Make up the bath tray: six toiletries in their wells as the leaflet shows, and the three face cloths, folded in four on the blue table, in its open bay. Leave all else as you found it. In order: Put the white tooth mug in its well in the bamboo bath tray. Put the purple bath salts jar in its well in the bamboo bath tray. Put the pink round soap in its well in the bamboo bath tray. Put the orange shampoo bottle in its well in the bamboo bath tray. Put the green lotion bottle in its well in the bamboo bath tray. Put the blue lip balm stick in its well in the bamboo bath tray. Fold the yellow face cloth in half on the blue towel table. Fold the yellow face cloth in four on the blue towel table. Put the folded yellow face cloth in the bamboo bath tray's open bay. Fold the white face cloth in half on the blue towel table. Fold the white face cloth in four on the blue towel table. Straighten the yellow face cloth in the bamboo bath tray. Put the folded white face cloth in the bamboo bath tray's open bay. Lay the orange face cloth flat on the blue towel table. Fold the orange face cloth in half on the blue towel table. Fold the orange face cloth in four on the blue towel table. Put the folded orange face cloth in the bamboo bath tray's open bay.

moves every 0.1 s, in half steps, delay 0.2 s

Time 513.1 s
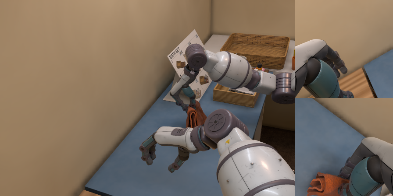C531 R528698551533593486414536536004t517537653i530560654m506563655e637683558 L500663427469594513587534464046t521475653i530409655m506409654e571631298

R466528516503500504500
R467530514
R468532512503500504500
R468532512503500504500
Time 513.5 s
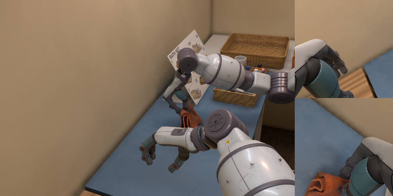C531 R521703554533593486414536536004t517537653i530560654m506563655e633682556 L500663427469594513587534464046t521475653i530409655m506409654e571631298

R467532514502500505500
R467532514502502505500
R469530515502502505500
R470530513503500504500
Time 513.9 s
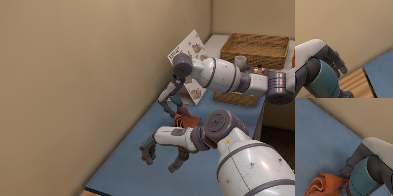C531 R514710557531594487413534536004t517537653i530560654m506563655e630682554 L500663427469594513587534464046t521475653i530409655m506409654e571631298

R475526511503500504500
R480520507
R491512504501500503500
hold
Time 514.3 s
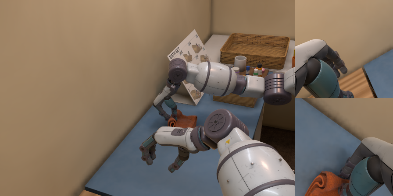C531 R509716559529595488413532537004t517537653i530560654m506563655e627681553 L500663427469594513587534464046t521475653i530409655m506409654e571631298

hold
hold
hold
hold
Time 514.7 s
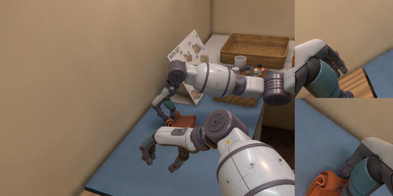C531 R508717560529595488412531537004t517537653i530560654m506563655e628681553 L500663427469594513587534464046t521475653i530409655m506409654e571631298

R498498499t507525493i499488495m500494497
Rt506510497i500505500m500508499
R497496501t505494500i500524501m500520501
Rt505487500i500528500m500525501
R497496501t503483500i500525498m500520499
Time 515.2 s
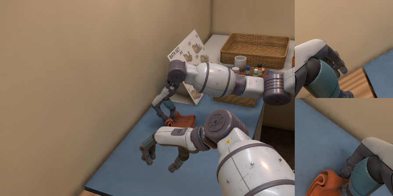C531 R508716560528595488412531537012t519539653i530569655m506572655e627681553 L500663427469594513587534464046t521475653i530409655m506409654e571631298

R497496501t501490500i500513499m500511499
Rt500497500i500504500m500503499
R497498501
R497498501t500501500
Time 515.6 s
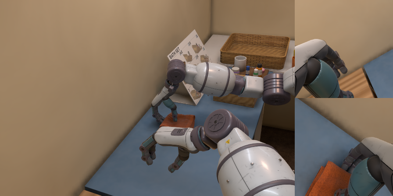C531 R507716560528595488412531537049t522523653i530593654m506592654e627681553 L500663427469594513587534464046t521475653i530409655m506409654e571631298

R497496501i500499500
R499496502
R497496501
R496496503
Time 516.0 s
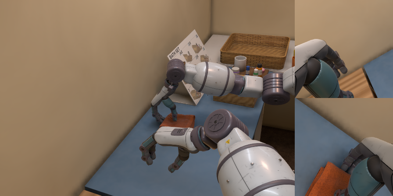C531 R507715560529595488412531537047t522524653i530592654m506591654e626680553 L500663427469594513587534464046t521475653i530409655m506409654e571631298

hold
hold
hold
R500492500501500503500
R501484498503500506500
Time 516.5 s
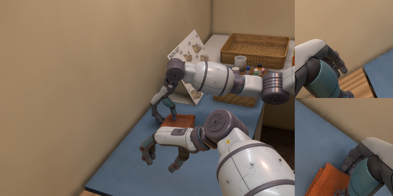C531 R506715560528595488412531537047t522524653i530592654m506591654e626680553 L500663427469594513587534464046t521475653i530409655m506409654e571631298

R503474499504500509500
R503470499505500512500
R502470501505500512500
R503478499504500509500
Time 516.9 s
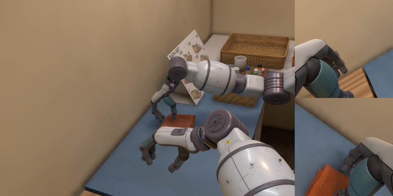C531 R506711560524597490411526537047t522524653i530592654m506591654e627680553 L500663427469594513587534464046t521475653i530409655m506409654e571631298

hold
hold
hold
hold
